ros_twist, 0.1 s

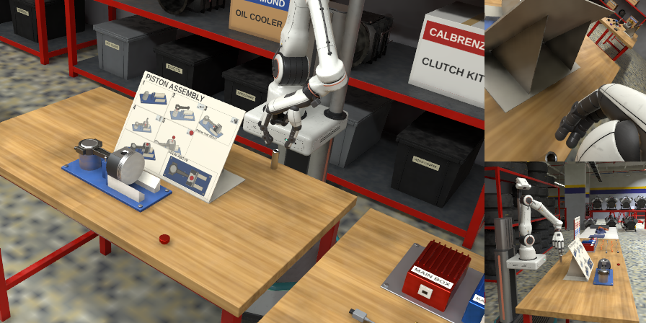R 346 144 108, 0 0 -100, 26 -97 0, 42, tips 22 35 177, 34 98 178, 9 99 178, -14 57 94, -30 55 85. Camera 1856 952 1009, -73 -46 -50, -57 82 9

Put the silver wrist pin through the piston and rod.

twist: {linear: {x: -0.004, y: 0.000, z: -0.004}, angular: {x: 0.00, y: 0.00, z: 0.00}}
gripper: {position: 0.043}
thumb: {thumb_x: 0.000, thumb_y: 0.000, thumb_z: 0.000}
index: {index_x: 0.000, index_y: 0.000, index_z: 0.000}
middle: {middle_x: 0.000, middle_y: 0.000, middle_z: 0.000}
ring: {ring_x: 0.000, ring_y: 0.000, ring_z: 0.000}
little: {little_x: 0.000, little_y: 0.000, little_z: 0.000}
